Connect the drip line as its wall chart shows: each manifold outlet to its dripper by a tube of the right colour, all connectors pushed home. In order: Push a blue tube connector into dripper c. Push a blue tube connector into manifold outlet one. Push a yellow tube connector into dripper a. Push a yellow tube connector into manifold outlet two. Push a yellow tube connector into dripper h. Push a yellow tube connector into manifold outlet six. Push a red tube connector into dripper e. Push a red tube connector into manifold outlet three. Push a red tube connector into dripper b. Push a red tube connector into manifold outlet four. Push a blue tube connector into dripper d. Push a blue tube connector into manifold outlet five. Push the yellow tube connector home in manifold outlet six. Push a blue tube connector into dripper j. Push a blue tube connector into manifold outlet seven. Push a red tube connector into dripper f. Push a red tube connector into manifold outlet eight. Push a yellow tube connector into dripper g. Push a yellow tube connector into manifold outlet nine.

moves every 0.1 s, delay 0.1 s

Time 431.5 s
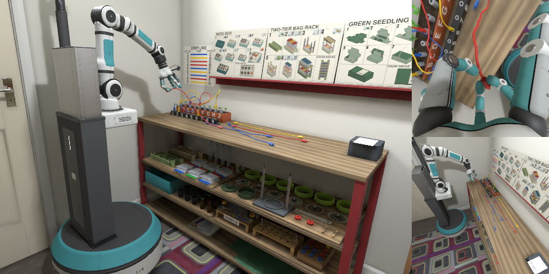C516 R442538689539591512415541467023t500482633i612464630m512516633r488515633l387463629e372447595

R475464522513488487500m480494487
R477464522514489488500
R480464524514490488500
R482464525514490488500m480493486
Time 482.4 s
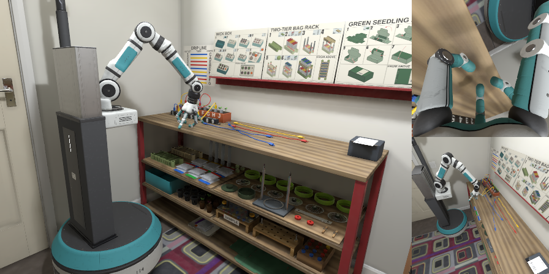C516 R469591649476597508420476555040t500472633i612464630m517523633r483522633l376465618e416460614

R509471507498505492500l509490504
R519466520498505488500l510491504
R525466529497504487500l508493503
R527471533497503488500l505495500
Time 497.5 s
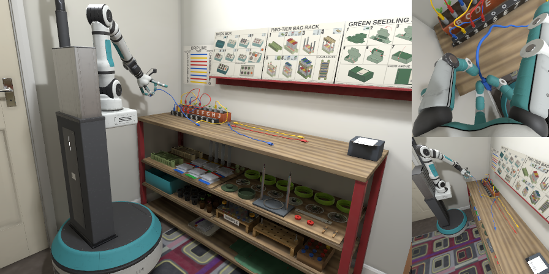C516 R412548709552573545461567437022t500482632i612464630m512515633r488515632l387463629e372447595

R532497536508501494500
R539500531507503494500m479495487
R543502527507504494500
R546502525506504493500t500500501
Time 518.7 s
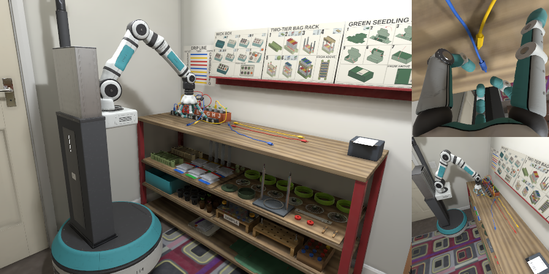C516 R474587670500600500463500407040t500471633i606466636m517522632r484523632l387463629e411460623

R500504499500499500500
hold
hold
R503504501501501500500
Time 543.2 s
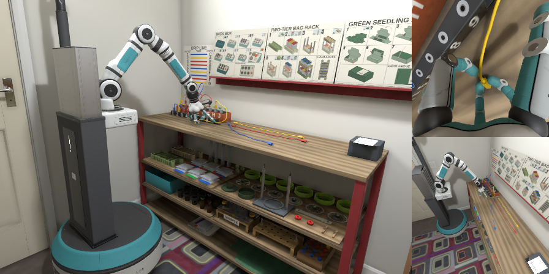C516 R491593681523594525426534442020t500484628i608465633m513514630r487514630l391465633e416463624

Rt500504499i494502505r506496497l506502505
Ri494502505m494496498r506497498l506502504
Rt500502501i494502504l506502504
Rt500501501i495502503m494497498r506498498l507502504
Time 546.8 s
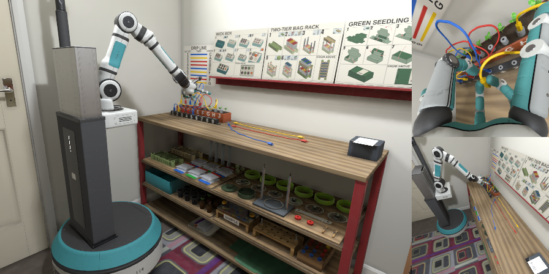C516 R481552705534550580463585463021t500482633i612464630m512515632r488514633l387464629e398452612

R513537522503504487500r510499495
R512536518501505487500m490499496
R509531514500505489500r511499495
R506523510500504492500m489499496r511499495
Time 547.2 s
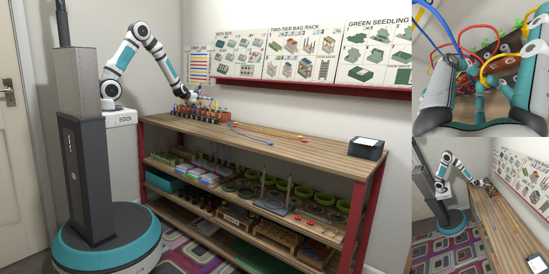C516 R488568715548538579479592468021t500482633i612464630m512515633r488514633l387464629e413463628

R504514506500502496500
R503508503
hold
Rm489499495r512500494
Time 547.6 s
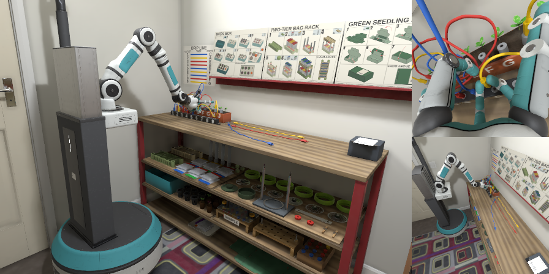C516 R489574718552536578483593468021t500482633i612464630m512515633r488514633l387464629e415466632

hold
Rm488499495
hold
hold
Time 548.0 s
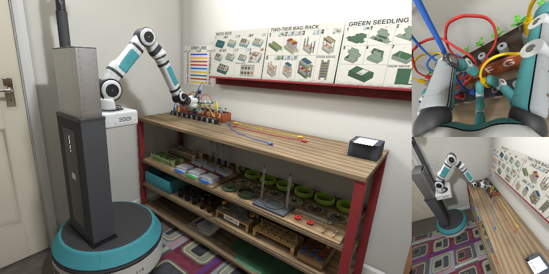C516 R489574718552536578483593468022t500482633i612464630m512515633r488515633l387464629e415466632

R501500499r513500494
hold
Rm488500495
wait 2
R501500499498500501500r514500494
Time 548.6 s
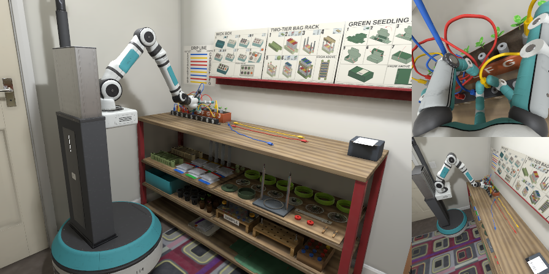C516 R489574718552536578483593468022t500482633i612464630m512516633r488515633l387464629e415466632

R501500500495499501500m487499495
R501501502491498502500
R502502503488498504500
R502502504486498504500m487498494
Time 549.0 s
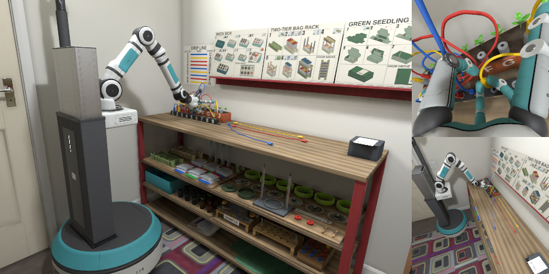C516 R490575719548547574480588457022t500482633i612464630m512516633r488515633l387464629e413465631

R502502503486498504500r514500493
R502500502490499503500m486498494
R503500500493499502500r515500493
hold
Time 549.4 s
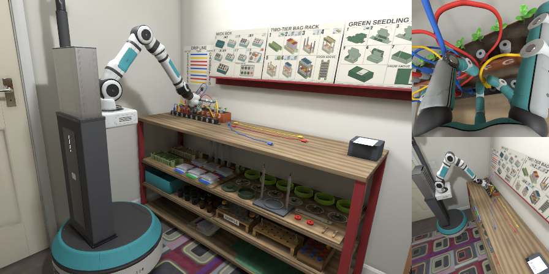C516 R490576721544561566477579443022t500482633i612464630m512516633r488516633l387464629e412464631

Rr515499493
hold
hold
R501507498502503503500r516499493
R502514497503504505500m485497493
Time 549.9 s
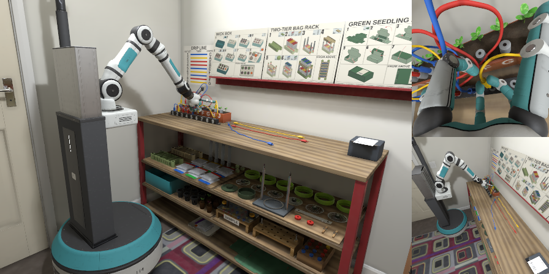C516 R490576721544561566477578442022t500482633i612464630m512516633r488516633l387464629e412464631

R502513497502503503500r516499492
R502507498t500499500i501500499
R501505499i501500499
R501504499m485497493
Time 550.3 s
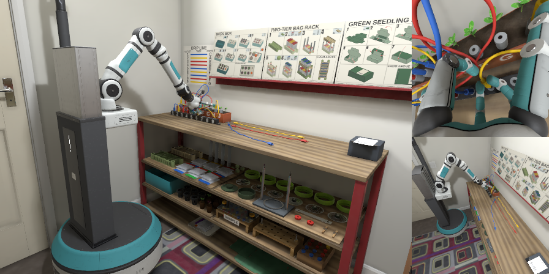C516 R491581720544561565471579446022t500481633i612464630m512515633r488515633l387464629e414466633

Ri502500498
hold
Rr517499492
Ri502499497m484498493
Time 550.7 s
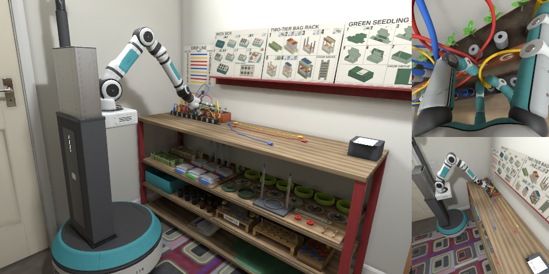C516 R491581720545561565472579446022t500481633i612464630m512515633r488515632l387464629e414466633

R500502498t500501499
R499502496499499501500i503499497
R498502494i503499496
R498503493499500501500m484499493
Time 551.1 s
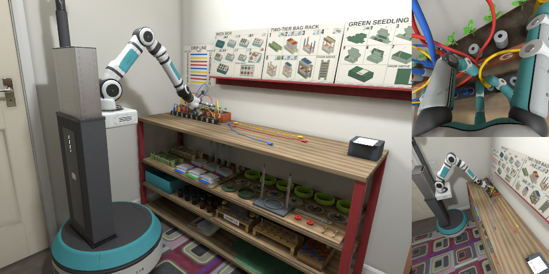C516 R490581720544562565472578445021t500481632i612463630m512514632r488514632l387464629e414466632

R498503494499500501500
R498503494498500501500i502500498m483500494r518501493
R498503494t500500501m483501494r518502493
R498504494499500501500
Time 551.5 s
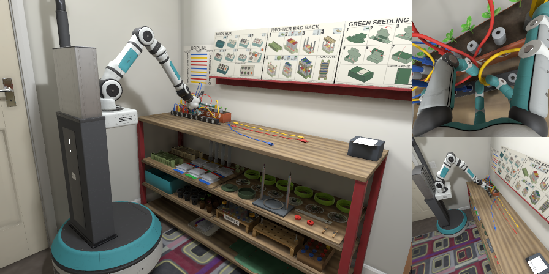C516 R489581718544563564471577444020t500482632i610464632m512513632r488513632l387464629e413465632

R498505494499500501500i502499498m483502494
R498506495r518503493
R499506498m482503494
R501507500499500501500i504499496r518504493
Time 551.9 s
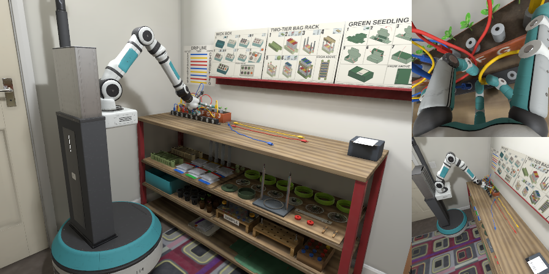C516 R489582718543563564471577443020t500482633i610464632m512513632r488513632l387464629e413465632

R502507500
R503507498m481504495
R503507496m481505496r519505494
Rm481506496r519506494
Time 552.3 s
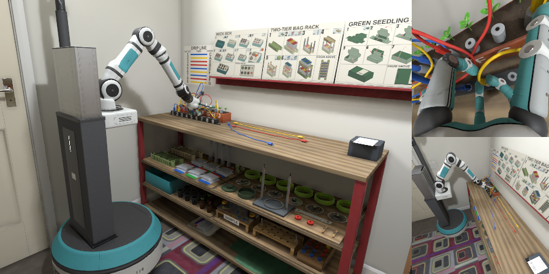C516 R489583718543564564470577443019t500482633i610464631m512512631r488512631l387464629e414466632

R500506497
Rm481507497r520507495
R500506498m481508497r520508495
hold
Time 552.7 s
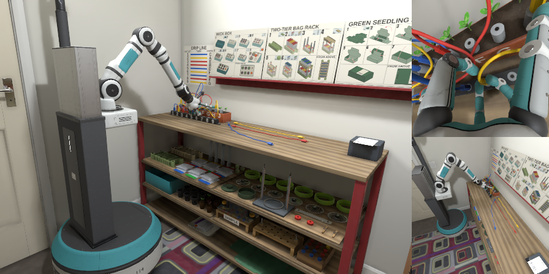C516 R489583718543564564470577443019t500482633i611464631m512513631r488513631l387464629e414466632

Rm480509497r520508495
Rt500498500m481511498r520510496
R500504497t500495500m483514498r517514496
R500503497t500492500m486519498r515518497
R500502497t500490500m489521497r512521496
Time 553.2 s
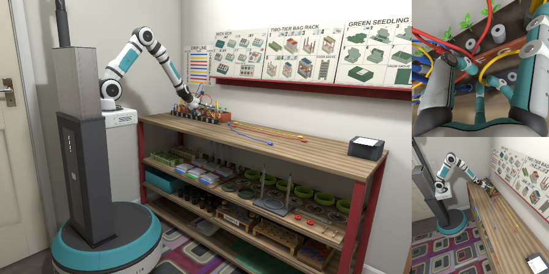C516 R489582718543564564470577443029t500477633i611464631m512519632r488518631l387464629e413465632

R501500497t500492500m490520497r510521497
Rm490516497r509519497
R499502494m490512497r509518498
Rm490507497
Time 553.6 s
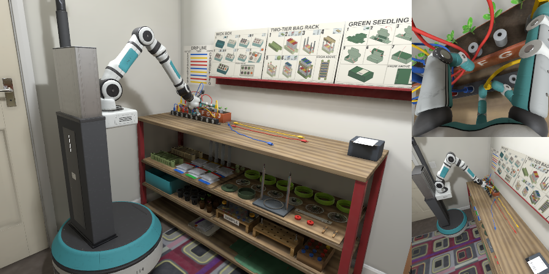C516 R490580719543564564471577443050t500469633i611464631m513535633r487528630l387464629e413465632

R498504493m491504497r508514499
R498504493m491501497r508513500
R498503493m491500497r507513500
Rm492498497r507512501
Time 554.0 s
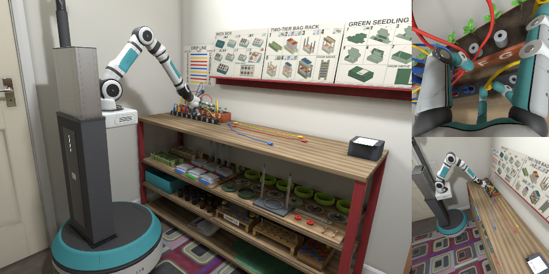C516 R490580719543563564471577444052t500469633i611464631m513536633r487530631l387464629e413465632

R498503493m492497497r506511501
Rm493495497
Rm493495496r506509500
Rm494494496r505508500
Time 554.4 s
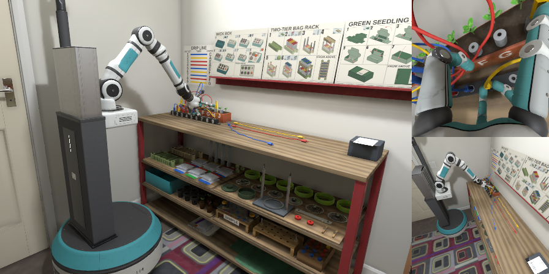C516 R489581718543564564470577443053t500469633i611464631m512532633r488536633l387464629e413465631

Rm499494498r501499500
Rm506497501r494491500
Rm508498502r494490500
Rm508498502r495492500
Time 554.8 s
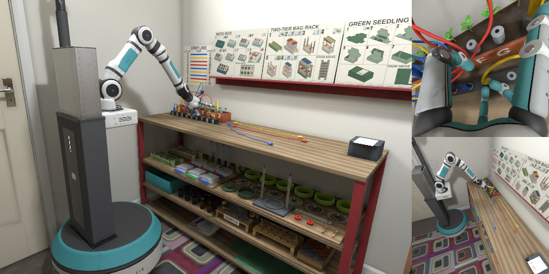C516 R489581718543564563470576443048t500469633i611464631m513527631r485531633l387464629e413465631

Rr496494500
hold
hold
hold
R502499499
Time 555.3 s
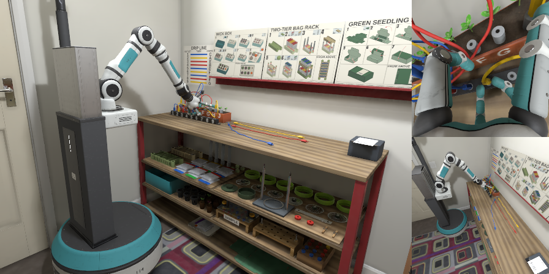C516 R489581718543564563470576443047t500469633i611464631m519525632r481525633l387464629e413465631

hold
hold
hold
R501496498502500500500
R502493499505501499500
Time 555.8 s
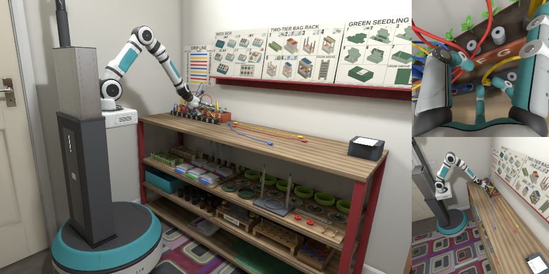C516 R489580718543564564470577443047t500469633i611464631m519525633r481525633l387464629e413464631

R503490499508503499500
R503489499509503499500i502499498m499499500r501498500
R503491499507502499500t500504500m497496500r503496500
R502496499504501500500t500508500r503496500
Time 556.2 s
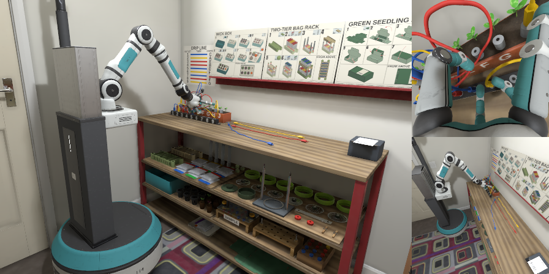C516 R490576718546556569470583454044t500470633i611464631m518524633r482524633l387464629e412464630

Rt500508500m497496500r504496500
Rm497496500r503496500
Rt500502499m499499500r501498499
R500501498t500505497i499500501m497496498r503496497l502501502
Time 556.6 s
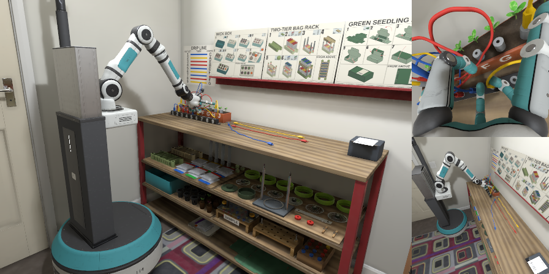C516 R490575719546555569469584455031t500477633i612464630m515519633r486519633l387464629e412464630

R500503498t500503500i501500499m498498500r502497500l499500500
R500505497t500503501m497496501r503497501
R500506497t500503501m497497501r502497501
R500506497t500504500m497496500r503496500
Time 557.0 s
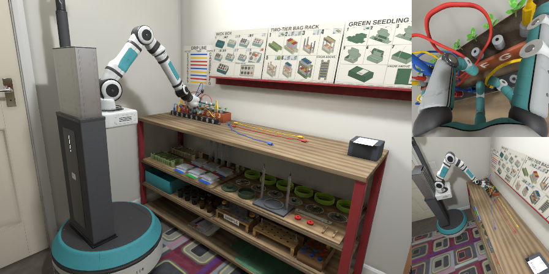C516 R490577718546555570469584455022t500482633i611464631m512516633r489516633l387464629e413464630

R500507497t500504500m496496500r503496500
R500507497t500505497i501500499m497495497r503496497l502500502
R500507498t500509493i498500502m494492493r506493494l505501505
R499508498t500509493i495501504m493493493r507494494l506502505
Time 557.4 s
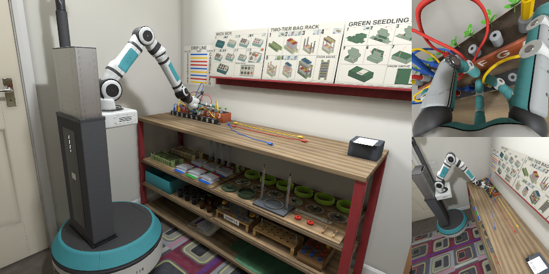C516 R490580718546555570469584455009t500489629i610465632m510509630r490508630l388464630e414465631

R499508498t500505498i493502505m495497497r505497498l507502506
R500508498t500493506i505499495m500505504r500505505l496499496
R500510498t500491507m501507505r499507506
R500511498t500492506m501508506r500511507
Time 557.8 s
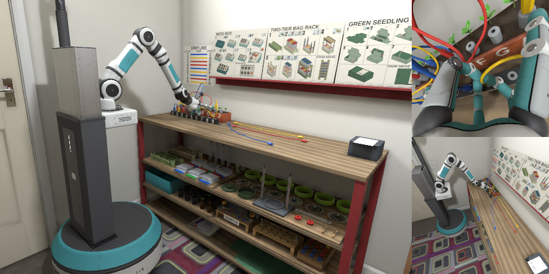C516 R489582717547555570469584455008t500487632i610465632m511504629r490504629l390464631e415466632

R500511498t500498502m499510507r501512507
R500510498t500501500m498511507r503512506
Rt500502499m496508503r503508503
Rr504508502
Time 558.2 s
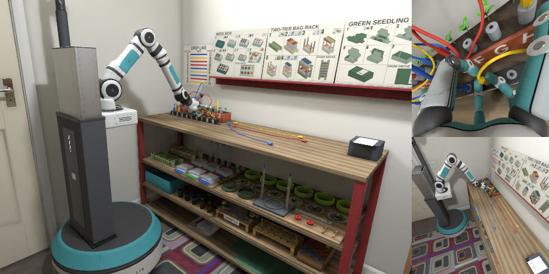C516 R489583717546555570469584455015t500486633i613464629m513509634r488510633l387463629e416467633

Rm495508502
Rm494508502r505508502
R500506498r506508502
R499507497m493508501
R499508496m492508500r507508501
R500508496r508508501
R501508496m491509501
R502508497m491509501r509508501
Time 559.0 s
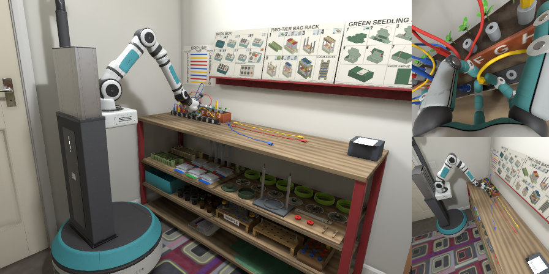C516 R489583717546555570469584455014t500486633i613464629m512510633r488510633l387463629e416467633

R502508499m490509500r510508500
R501508500m490510500
R500508501m489510500r511508500
R499509501r512508500
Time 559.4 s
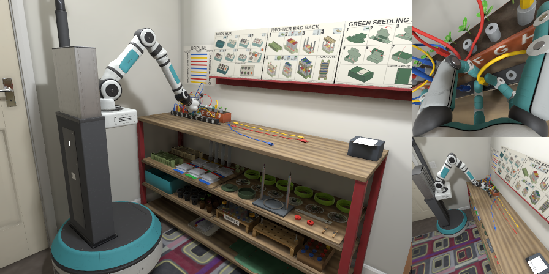C516 R490583717546555569469583454015t500486633i613464629m511510633r487511633l387464629e416467633

R498509500m488510499r513508499
R497509499m487510499r513508499
R497509497r514508499
R499509497m485509499
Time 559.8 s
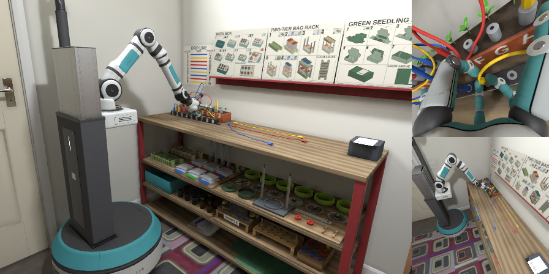C516 R489583718547555569469583454015t500486633i613464629m512511633r489511633l387464629e416467633

R500509497m485509498r514508498
R501509497m484509498r515508498
Rm483509497
Rm483509497r516508497
Rm482509497r517508497
Rt500498499m483510496r516509496
R500508498t500495500m485514496r514512496
R499506498t500492500m487517496r512516496
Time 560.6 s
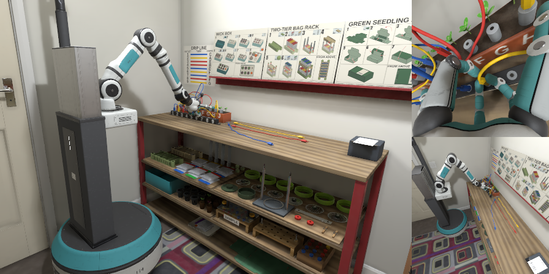C516 R489583718546555569469584454016t500485632i613464629m511512633r488512633l387464629e416467633

R499503497t500490500m490521496r510519496
R499502496t500489500m493523496r507521496
R499503495t500491500m495522497r505520497
R497504494m496520497r505517497
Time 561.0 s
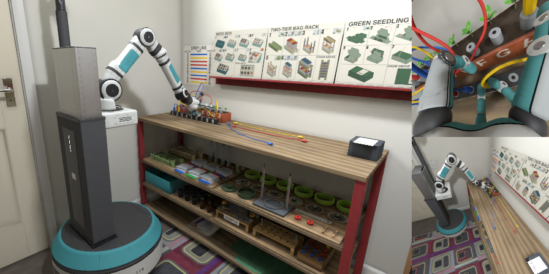C516 R490581719547554570470584455039t500472633i613464629m511524630r487526631l387464629e415466632

Rm497517499r506514498
R497506492m498515500
R497506492m498515501r506505499
R497506492m498514502r506501500
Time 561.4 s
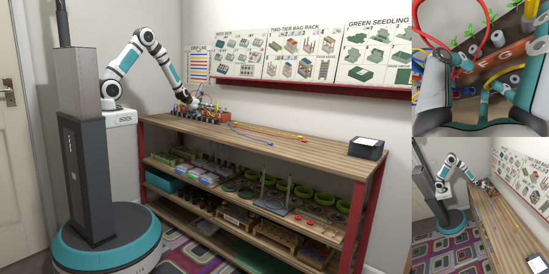C516 R490580719547554570470584455053t500469633i613464629m514528630r486538631l387464629e415466632

R498506493m498513502r505498500
R500502498m501506503r497492502
R501501500m503501504r493490502
Rm503499504r494491502
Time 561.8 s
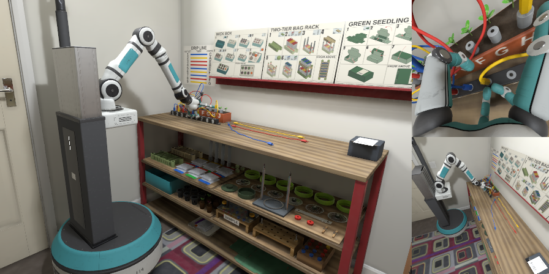C516 R489581717546555569469583454054t500469633i613464629m511537630r489534632l387464629e414466631

Rm504498504r495494501
Rm504497504r497496500
R502501500501500499500m505496504
Rm505497503
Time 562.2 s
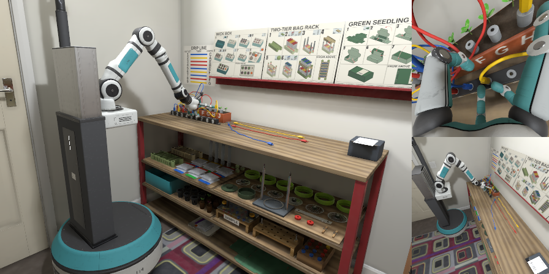C516 R489581717547556569469583454049t500469633i613464629m512533632r482526633l387464629e414465631

Rm505497503
Rm505498502
Rm505498502
Rm506498501
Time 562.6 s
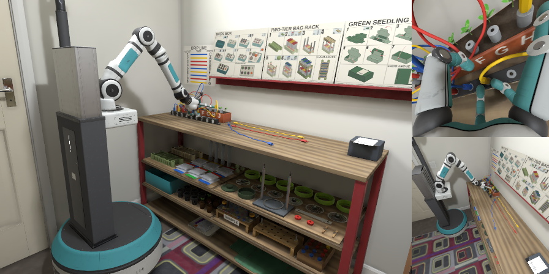C516 R489581717547555569469583454047t500469633i613464629m515528634r482526633l387464629e414465632

Rm506498501
Rm507498500
R503500501m507498500
Rm506498500
R503497501
R503493501
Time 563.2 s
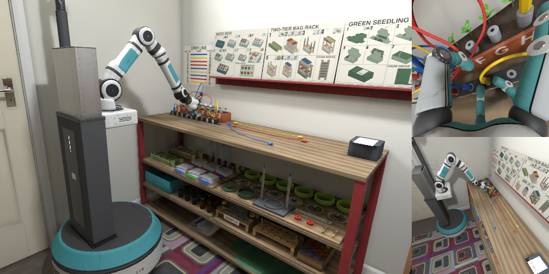C516 R489581717547555569469583454047t500469633i613464629m521524633r482526633l387464629e414466632

R503488502m499501500
R502486502m496501500r501499500
R501490501t500504500m494498499r503496500
R501495499t500507500m493495499
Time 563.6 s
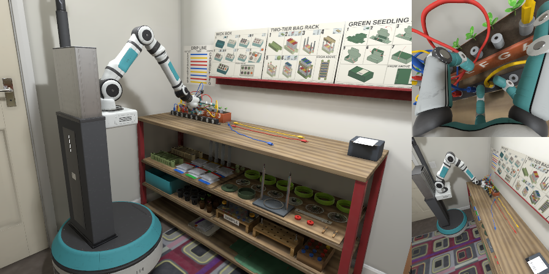C516 R490576718547555569469584455047t500469633i613464629m520525633r482525633l387464629e412464630

Rt500508500m496496500r503496500
Rm497496500r503496500
Rt500501499m499499499r500499499
Rt500504498i498500502m497497498r502496498l503501503
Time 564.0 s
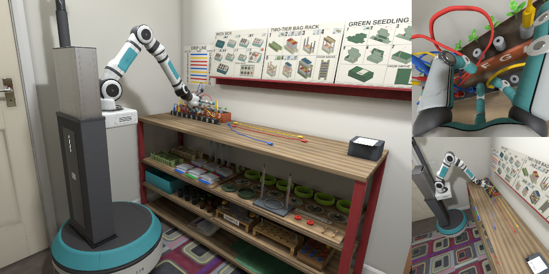C516 R490575718547555569469584455033t500477633i613464629m515520633r486520633l387464629e412463630

R500503498t500502500i500499500m498498500r501498500l500500501
R500505498t500503501m497495501r503495501
R500506497t500503501m497496501r505494501
R500506497t500504500m497496500r503496500
